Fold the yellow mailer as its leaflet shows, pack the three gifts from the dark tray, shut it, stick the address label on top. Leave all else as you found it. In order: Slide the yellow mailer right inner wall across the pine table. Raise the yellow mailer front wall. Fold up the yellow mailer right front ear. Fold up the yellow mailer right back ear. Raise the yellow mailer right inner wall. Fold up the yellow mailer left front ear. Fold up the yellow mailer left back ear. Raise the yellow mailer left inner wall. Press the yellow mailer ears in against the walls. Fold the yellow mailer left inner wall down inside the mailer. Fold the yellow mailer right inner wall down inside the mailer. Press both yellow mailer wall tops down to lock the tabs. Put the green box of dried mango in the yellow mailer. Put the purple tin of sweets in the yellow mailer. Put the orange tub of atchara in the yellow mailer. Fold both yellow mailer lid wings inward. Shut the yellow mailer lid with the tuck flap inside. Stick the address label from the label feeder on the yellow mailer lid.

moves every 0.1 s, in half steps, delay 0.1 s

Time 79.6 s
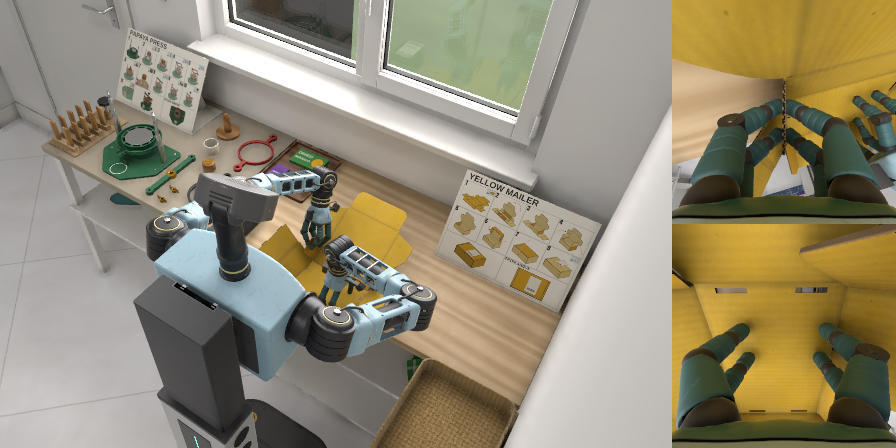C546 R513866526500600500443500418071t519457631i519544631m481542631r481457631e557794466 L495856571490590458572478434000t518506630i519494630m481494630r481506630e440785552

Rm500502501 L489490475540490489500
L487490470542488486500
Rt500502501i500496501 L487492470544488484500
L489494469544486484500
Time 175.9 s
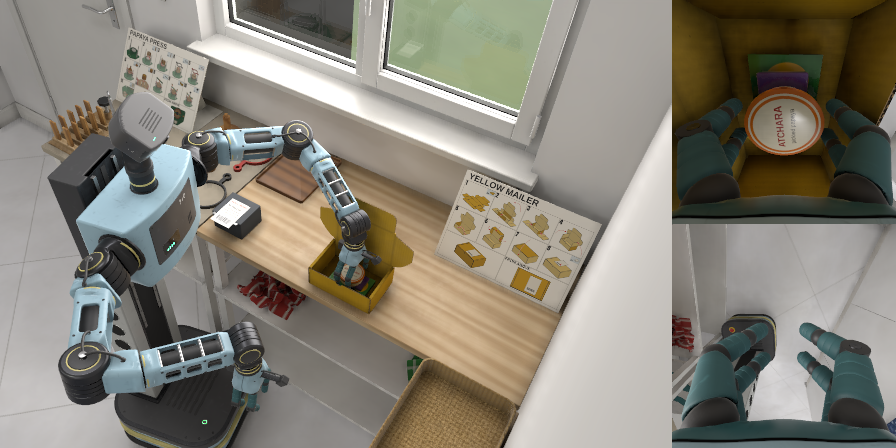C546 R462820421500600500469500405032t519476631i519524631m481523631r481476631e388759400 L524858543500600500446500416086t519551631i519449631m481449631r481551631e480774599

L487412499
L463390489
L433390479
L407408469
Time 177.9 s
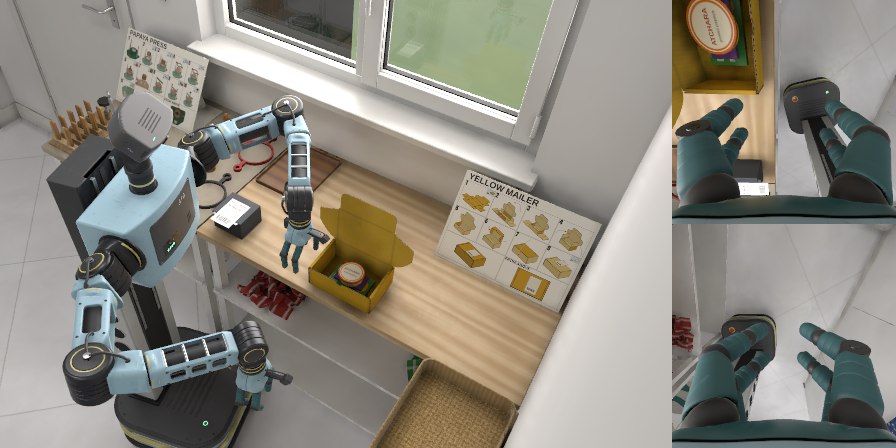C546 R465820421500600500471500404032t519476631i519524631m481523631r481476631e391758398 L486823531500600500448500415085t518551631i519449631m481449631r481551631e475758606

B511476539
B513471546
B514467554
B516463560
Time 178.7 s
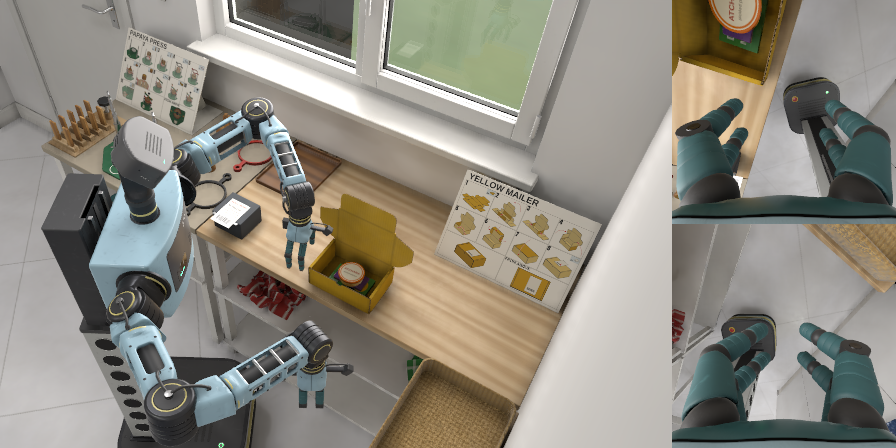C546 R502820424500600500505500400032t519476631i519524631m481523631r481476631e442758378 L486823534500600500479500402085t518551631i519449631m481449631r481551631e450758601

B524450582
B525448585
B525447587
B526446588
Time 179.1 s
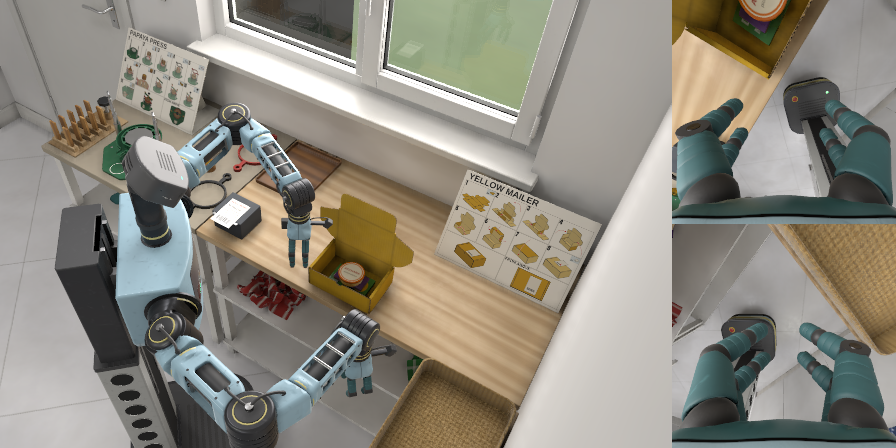C546 R527820433500600500528500404032t519476631i519524631m481523631r481476631e480758374 L485823536500600500504500400085t518551631i519449631m481449631r481551631e434758593

B526446588
B526446588
B526447587
B525449585
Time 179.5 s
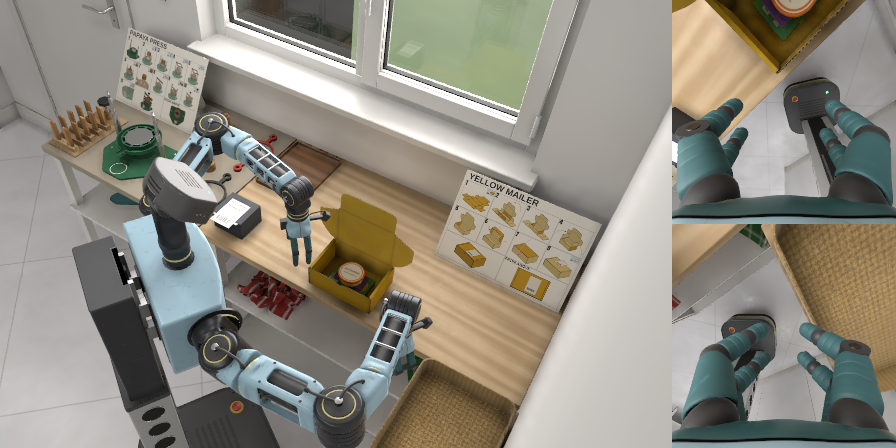C546 R548821447500600500549500413032t519476631i519524631m481523631r481476631e509758378 L484823538500600500525500403085t518551631i519449631m481449631r481551631e423758584

B524451581
B522453578
B521455574
B519458569
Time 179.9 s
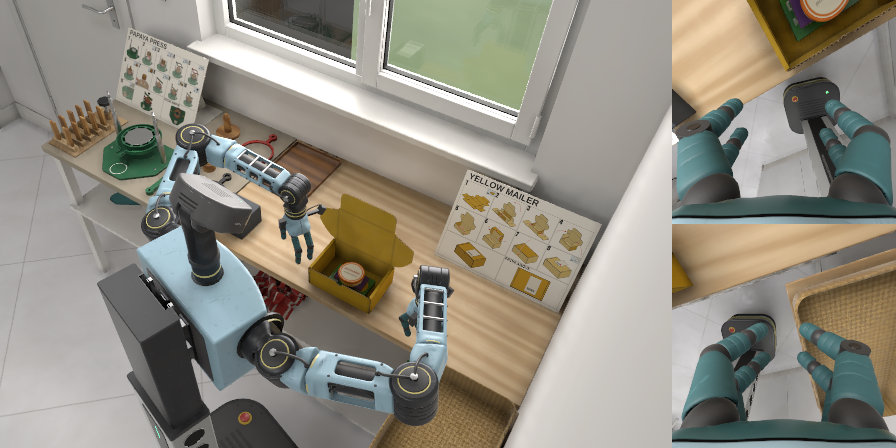C546 R567821469500600500570500428032t519476631i519524631m481523631r481476631e552758394 L482823540500600500549500413085t518551631i519449631m481449631r481551631e410758567

B518461562
B516465556
B514469550
B512473544
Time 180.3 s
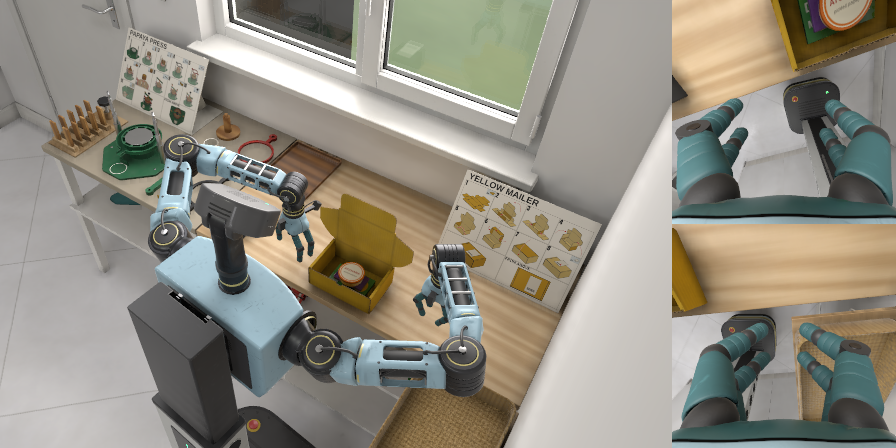C546 R577821485500600500580500441032t519476631i519524631m481523631r481476631e574758408 L481823541500600500563500422085t518551631i519449631m481449631r481551631e406758556

B509478536
B507483528
B505488519
B503493511
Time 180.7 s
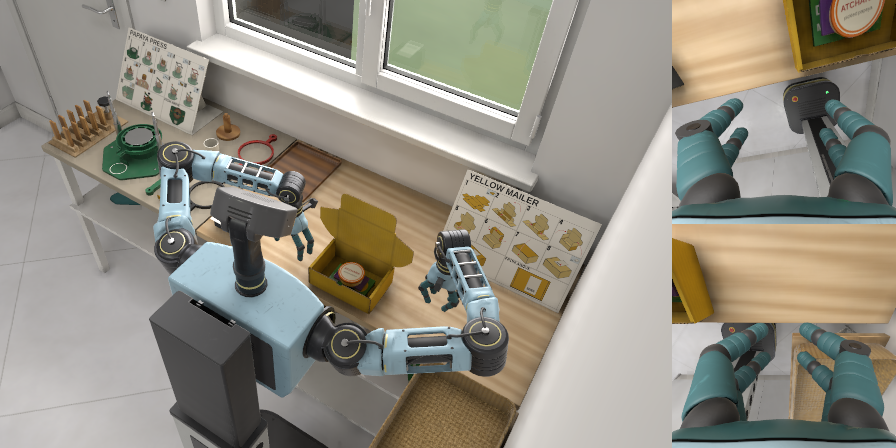C546 R580820494500600500585500448032t519476631i519524631m481523631r481476631e584758417 L480823541500600500569500428085t518551631i519449631m481449631r481551631e404758550

hold
hold
hold
hold
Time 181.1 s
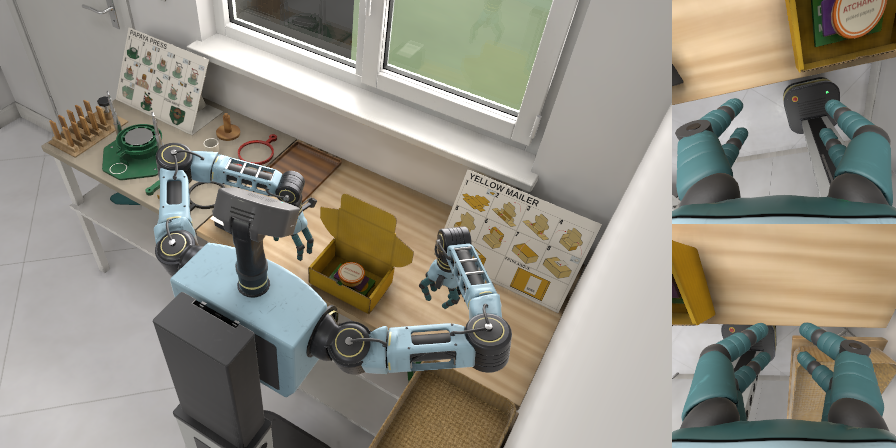C546 R580820494500600500586500448032t519476631i519524631m481523631r481476631e585758418 L479823542500600500570500429085t518551631i519449631m481449631r481551631e404758549

hold
R499502513500484503500t500503500i500497500m500498500r500503500 L499500518499514499500t500495500i500504500m500503500r500497500
R496504524500468506500t500505498i500493498m500493498r500506498 L497502540494528497500t500487500i500512500m500511500r500488500
R494504537503456508500t500502500i500497500m500498500r500503500 L495504557493540496500t500487500i500512500m500511500
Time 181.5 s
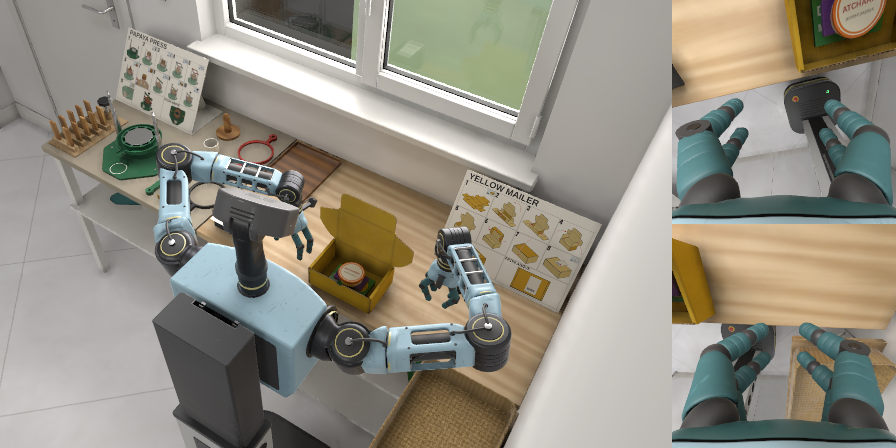C546 R580821496499600500589501454027t519478631i519522631m481522631r481478631e585758420 L479823544501600499565499424077t518546631i519453631m481452631r481548631e403758549

R494504540503452508500t500506498i500491497m500490497r500509497 L496504564491544494500t500487500i500512500m500511500r500489500
R494506540503452508500t500499501i500501501m500501501r500498501 L495504562491546494500t500488500i500512500m500511500r500489500
R496506538503450508500m500502501r500498501 L496502561493546496500t500488500i500512500m500512500r500488500
R494506537501450510500 L496502561493546496500t500488500i500512500m500512500r500488500
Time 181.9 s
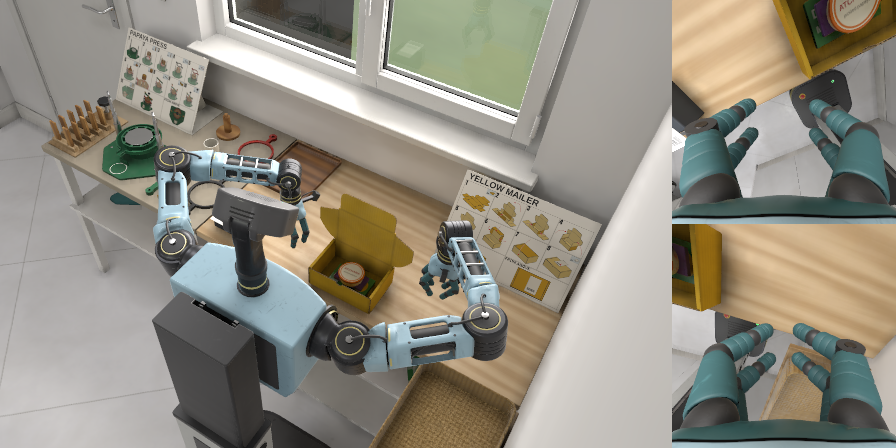C546 R579822503493600500598507481022t519480631i519518630m481518630r481481630e585759426 L479824555502600493544493410047t518530631i519467631m481465631r481535631e402760549

R496506538501452510500 L497504562493544496500t500495500i500512500m500512500r500488500
R494506540501452510500 L499504561493544496500t500495500i500505500m500506500r500495500
R494506540503452508500i500501500 L500504559493544496500t500497500i500505500m500506500r500494500
R494506540503450508500 L503504557493546496500i500504499m500505499r500495499
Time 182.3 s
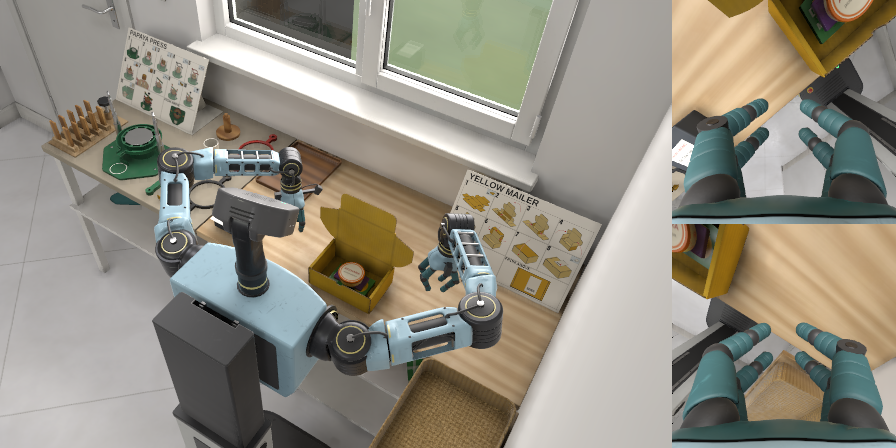C546 R579823509488599497599513509025t519479631i519520631m481521631r481479631e583760434 L479824565502599488519487403030t518523631i519476631m481475631r481525631e404762550

R494504540503452508500 L507502555493546496500t500490497i500516495m500516495r500483495
R494506540504452510500e485506555 L511504551491546494500t500497499i500506498m500506498r500494498
R494506540504452510500e482504555 L514504551493544496500t500501501i500499501m500499501r500501501
R496506538503450508500 L519504549493544496500m500494502r500506502
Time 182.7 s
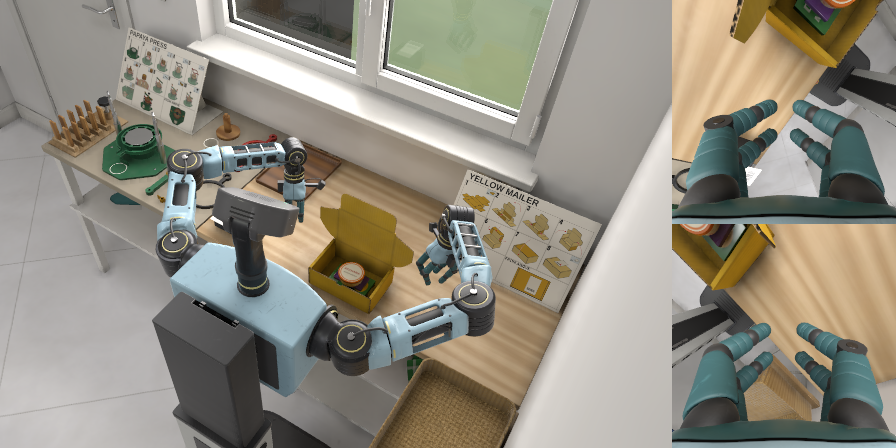C546 R578824516483598495591518536026t519479631i519521631m481521631r481479631e581761443 L481825574501598482493482402017t518518630i519484629m481484629r481516629e411764551

R496506538503450508500 L523502545493544496500
R493506538503452508500 L527502544493546496500
R493506538503452508500 L530502541493546496500
R494506540503452508500 L531504540493546496500
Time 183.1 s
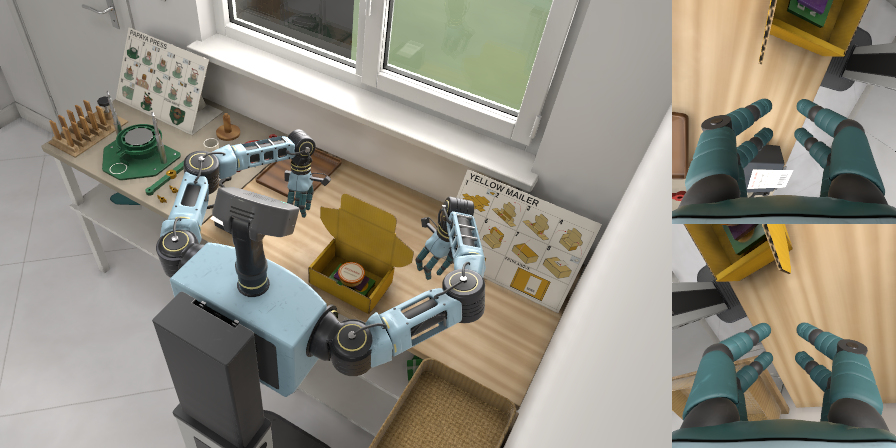C546 R577825523480597490576522561026t519479631i519521631m481521631r481479631e577763452 L485826582497597477467477408025t518521631i519480631m481479631r481520631e423766551

R494504537503454508500 L528504537494542494500
R494504525503466506500 L520502525496530496500
hold
R497500500500494500500
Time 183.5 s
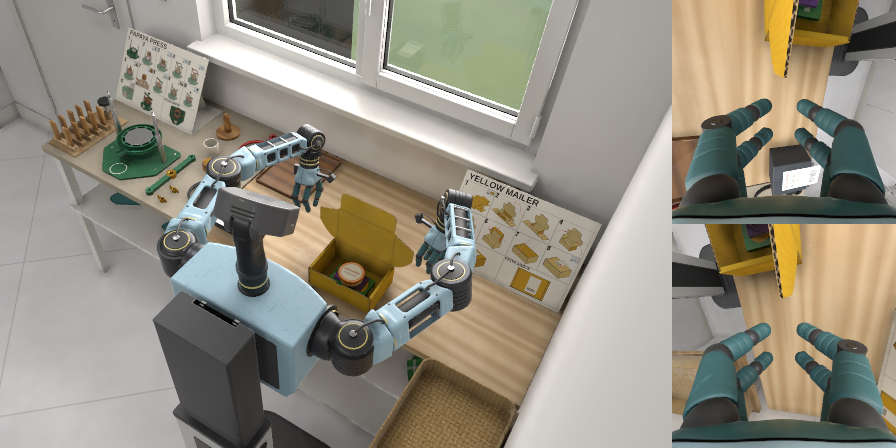C546 R577826528478597487561524576026t519479631i519521631m481521631r481479631e573765460 L489826587495596474450475417025t518521631i519480631m481479631r481520631e435768549

R497498497 L499498496
hold
R499498499
hold
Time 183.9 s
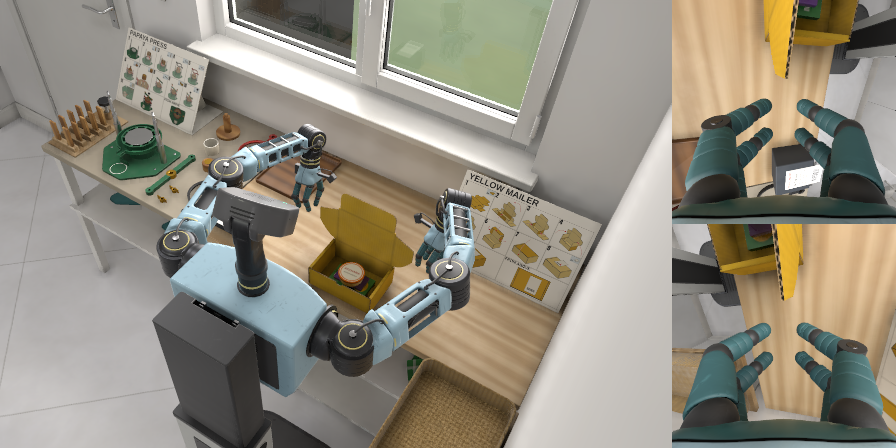C546 R577826528478597486560524576026t519479631i519521631m481521631r481479631e572765460 L489826587495597474450475417025t518521631i519480631m481479631r481520631e435768549

R489498506 L506498491
R469498520 L520498483
R452498534500498500500 L534498474
R441498543 L540500472
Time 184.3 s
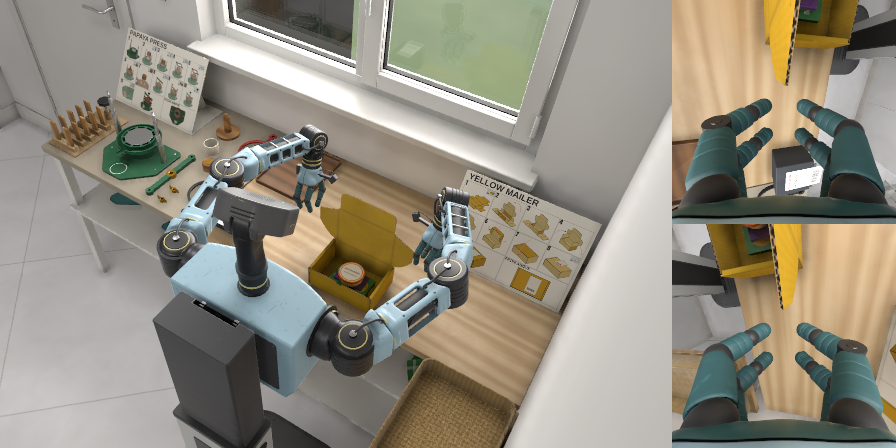C546 R573826531478597486560524576026t519479631i519521631m481521631r481479631e570765463 L492826585495597475450475417025t518521631i519480631m481479631r481520631e437768548

R449500537 L542500472
R468500521 L544498470500502500500
L535498473
L523498480
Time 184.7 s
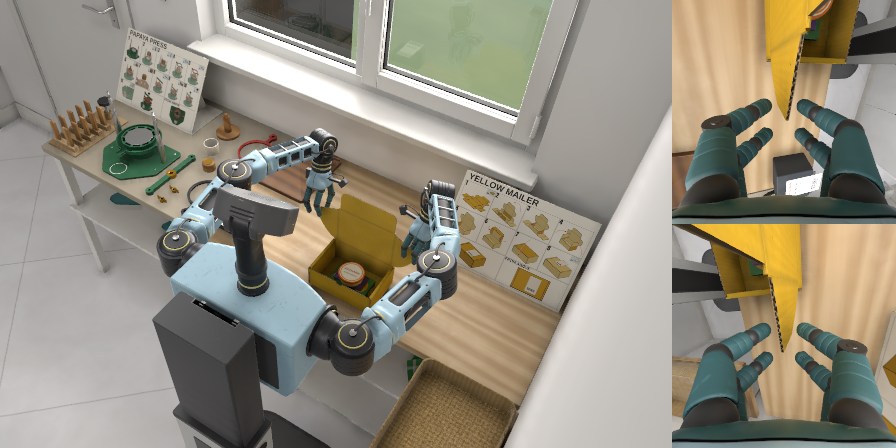C546 R567826536478597486560525576026t519479631i519521631m481521631r481479631e566766468 L499826581494597474449475418025t518521631i519480631m481479631r481520631e443768546

hold
R497498497
hold
hold
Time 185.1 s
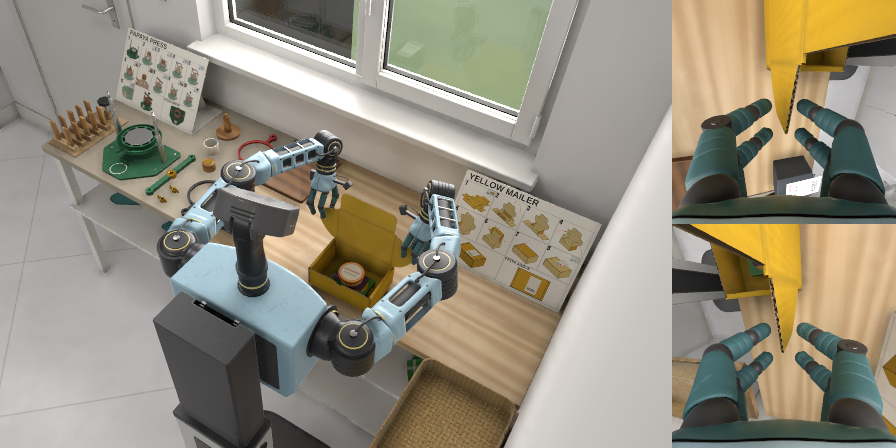C546 R567826536478597486560525576026t519479631i519521631m481521631r481479631e566766468 L501826580494597475449475418025t518521631i519480631m481479631r481520631e444768546

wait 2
L496498496
R499498496
hold
L496498496
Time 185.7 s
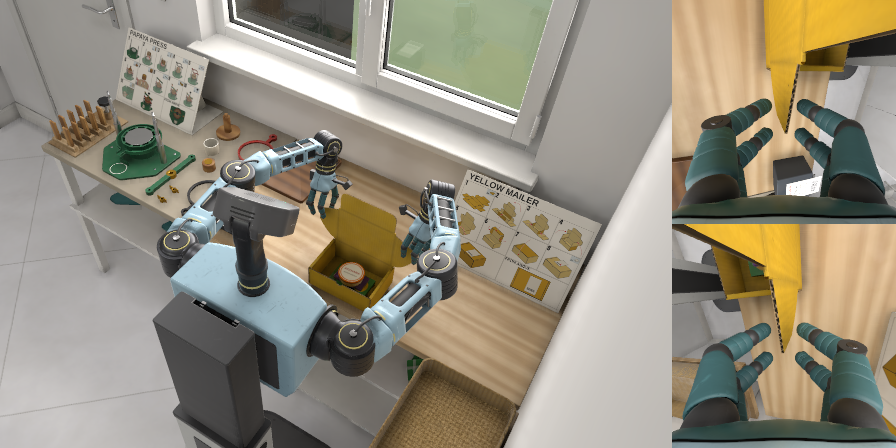C546 R567826536478597486560525576026t519479631i519521631m481521631r481479631e567766468 L500826580494597475449475418025t518521631i519480631m481479631r481520631e443768546

hold
hold
hold
Rt500505500i500495500m500495500r500505500 Lt500494500i500505500m500504500r500496500
hold
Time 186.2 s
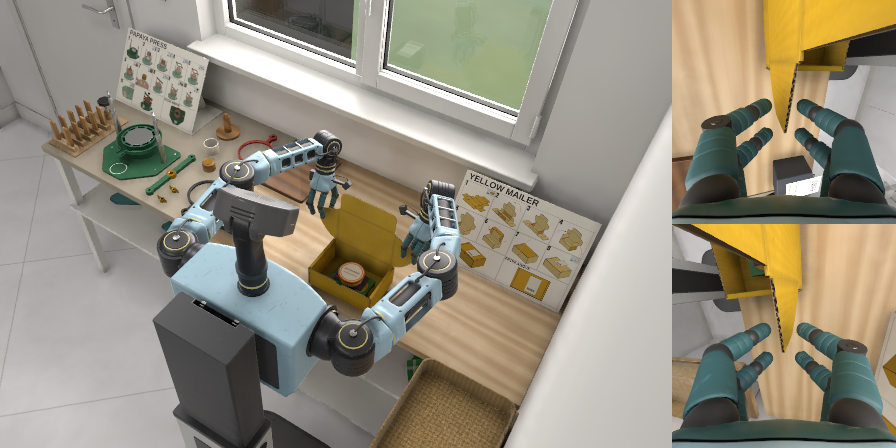C546 R567826536478597486560525576026t519479631i519521631m481521631r481479631e567765468 L500826580494597475449475418025t518521631i519480631m481479631r481520631e443768546

Rt500505500i500495500m500494500 Lt500494500i500505500m500504500r500496500
Rt500505500i500495500m500494500r500505500 Lt500494500i500505500m500504500r500496500
Rt500505500i500495500m500495500r500505500 Lt500494500i500505500m500504500r500496500
Rt500505500i500495500m500494500r500505500 Lt500494500i500505500m500504500r500496500
